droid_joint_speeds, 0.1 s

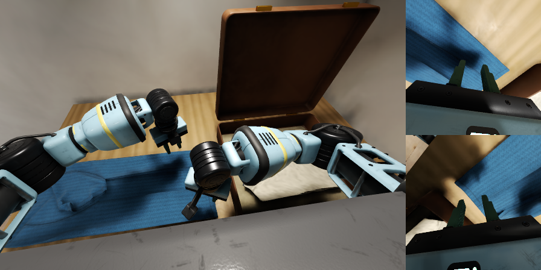R joints 83 22 -86 125 64 -99 124, 308 -44 861, 0 0 -100, 42 91 0, 36. L joints 89 18 -78 87 68 -93 -88, 499 54 862, 0 0 -100, 43 -90 0, 35. Torso joints 449. Base. Head -8 52. Camera 163 -10 1355, 61 -9 -79, -14 -99 0

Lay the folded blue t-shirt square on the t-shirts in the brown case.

[-0.01, -0.02, -0.17, -0.01, -0.10, 0.11, -0.57, 0.67, 0.02, -0.42, -0.14, -0.42, -0.09, 0.16, -0.61, 0.68, 0.000, 0.000, 0.000, 0.00, 0.00, 0.00]
